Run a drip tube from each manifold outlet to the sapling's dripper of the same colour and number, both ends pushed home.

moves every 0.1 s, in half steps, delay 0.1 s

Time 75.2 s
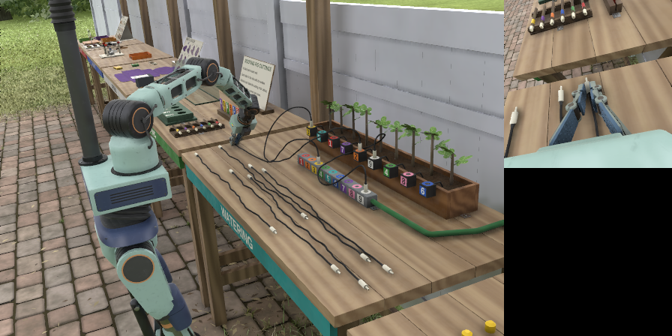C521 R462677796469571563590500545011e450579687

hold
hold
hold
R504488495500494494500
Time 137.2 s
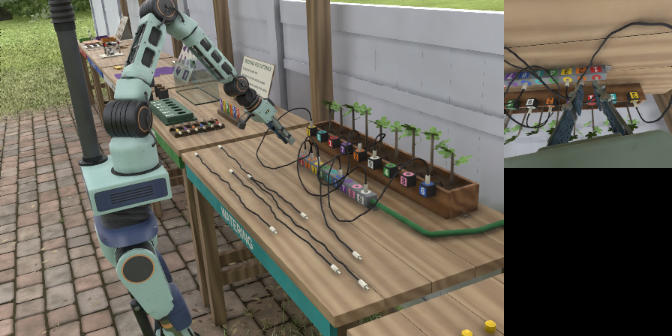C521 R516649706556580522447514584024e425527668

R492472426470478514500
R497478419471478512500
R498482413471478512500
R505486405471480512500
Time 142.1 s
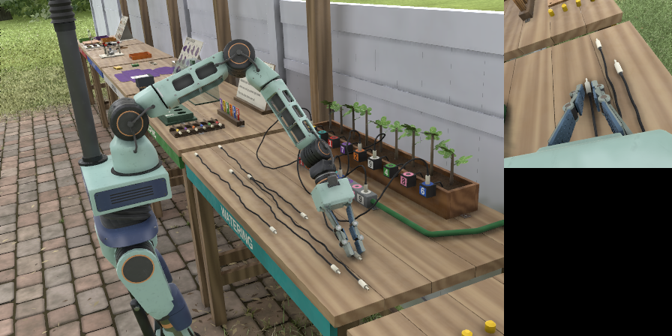C521 R552677555526571434407500463016e485563634

hold
hold
hold
hold
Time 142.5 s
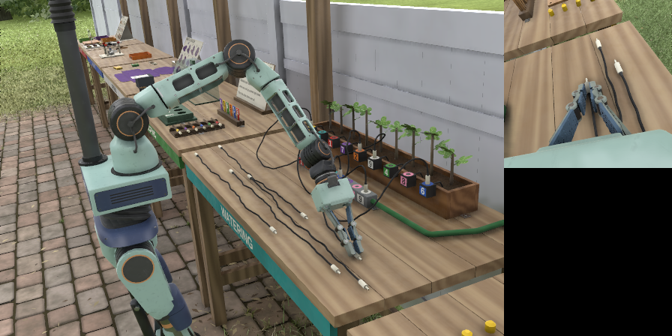C521 R552677555526571434407500463011e485563634

hold
R499488508504504499500
R499474516511508497500
R498460527519514493500
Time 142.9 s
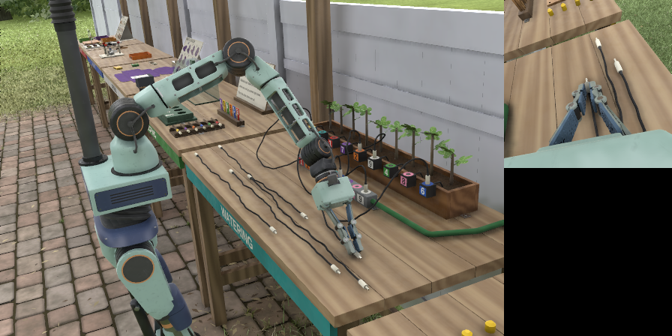C521 R552675556525572435406502465010e484562634

R494456538525520489500
R490452549527522488500
R486450556528520490500
R485446567528520490500
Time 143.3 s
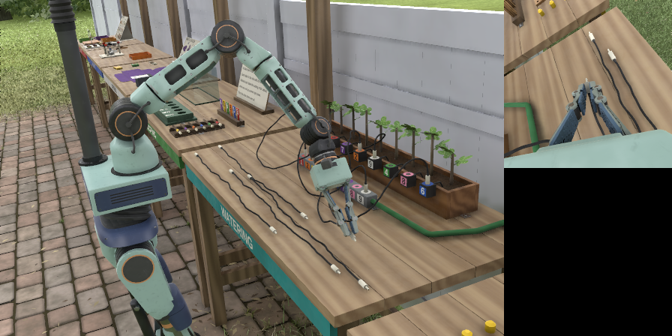C521 R550666565523581446403515480010e479547626

R482444576529522488500
R483448585529522488500
R482450589528520490500
R483452593526520491500
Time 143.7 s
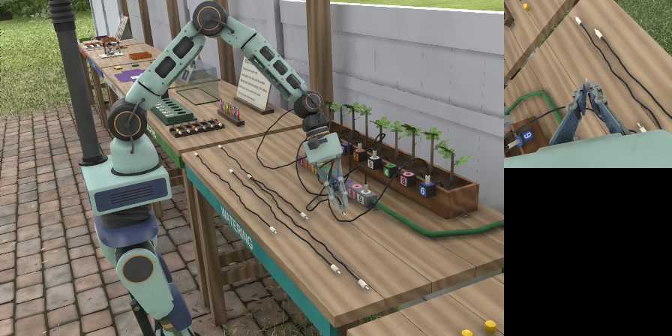C521 R547654582524589460403526499010e469533622

R482454595526520492500
R484458596524518491500
R486460596524518491500
R487464599524518491500
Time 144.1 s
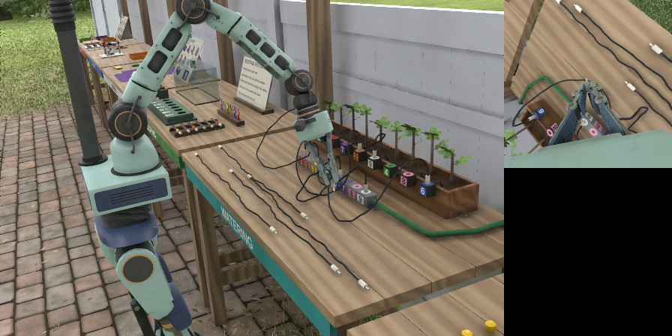C521 R543644602526593473407531518010e458523622

R490466602523516493500
R491468600521516492500e469482519
R493470601522516490500e470486522
R494474603522516490500
